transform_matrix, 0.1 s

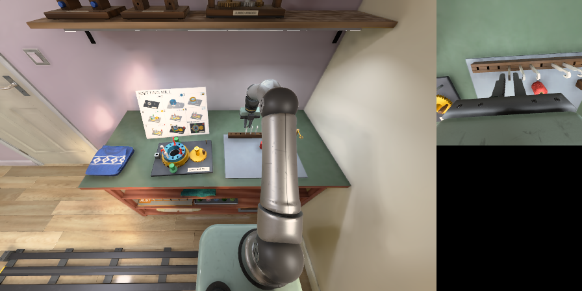R 685 -29 111, 0 0 -100, 4 -100 0, 17. Base. Head 0 50. Camera 9 150 724, 64 0 -77, 0 -100 0
matrix: 0.999 0.039 0.000 0.685 0.039 -0.999 0.001 -0.029 0.000 0.000 -1.000 0.111; gripper: 0.017
base: 0.000 0.000 0.000
head: 0.002 0.873

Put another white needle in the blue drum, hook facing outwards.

matrix: 0.999 0.039 0.002 0.685 0.039 -0.999 0.000 -0.029 0.002 0.000 -1.000 0.100
